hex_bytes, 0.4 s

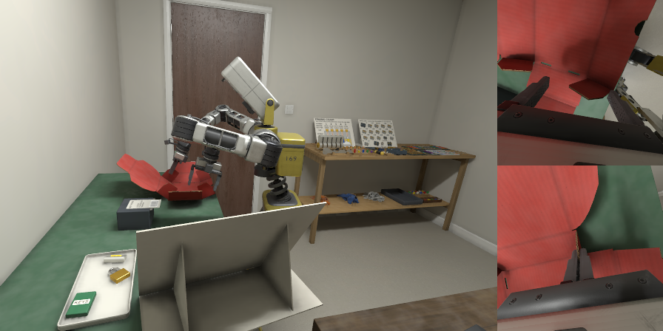R -384 449 1360, -42 90 -9, -21 0 98, 2. L -188 445 1172, -25 97 -6, 94 26 21, 110. Base. Camera 517, 2 28 96, 100 -6 0

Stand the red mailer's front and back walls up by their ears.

800800800800800800FF78056A4756800800800000800800800
